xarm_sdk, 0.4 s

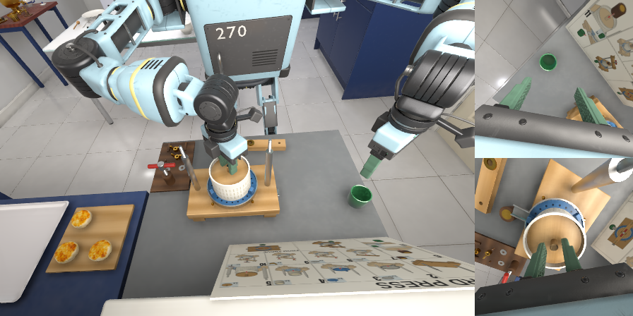R 484 -96 892, -1 0 -100, 79 61 -1, 28. L 549 249 932, 0 0 -100, 53 -85 0, 78. Base. Camera 829 -61 1340, -63 -2 -77, 7 99 -8
right.set_servo_cartesian([484.5, -95.7, 891.9, -179.6, -0.1, 127.5])
right.set_gripper_position(214)
left.set_servo_cartesian([549.3, 248.7, 932.1, 179.9, 0.2, 31.8])
left.set_gripper_position(599)
base.move(0.0, 0.0, 0.0)

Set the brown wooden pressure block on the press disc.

right.set_servo_cartesian([450.5, -96.0, 919.1, -180.0, 0.0, 141.2])
right.set_gripper_position(492)
left.set_servo_cartesian([549.2, 248.7, 932.5, 179.9, 0.2, 31.8])
base.move(0.2, -0.1, 0.0)
